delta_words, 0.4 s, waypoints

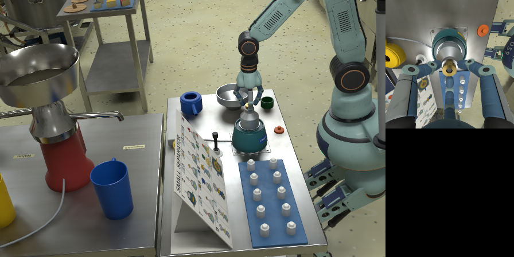R 142 877 1370, 0 100 0, 86 0 -51, 37, tips 0 -27 147, 23 13 146, -23 13 147. Base. Camera 1063, -5 58 81, 100 9 0

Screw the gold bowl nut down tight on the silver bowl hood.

R up 1 ccw 11t500500500i500500500m500500499
